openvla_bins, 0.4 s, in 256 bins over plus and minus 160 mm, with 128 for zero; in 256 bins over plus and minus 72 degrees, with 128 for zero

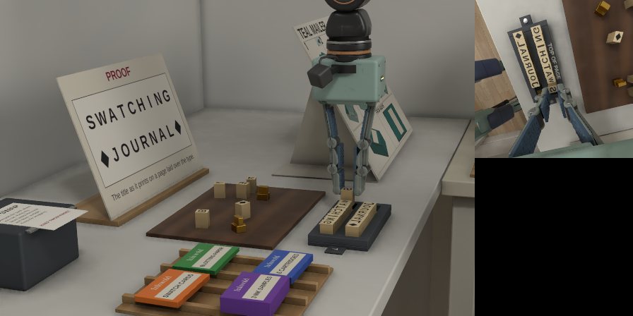R 165 32 1172, 3 97 24, -93 -6 37, 17. Camera 377, -3 -97 -24

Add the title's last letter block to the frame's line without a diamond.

127 139 128 128 128 128 21
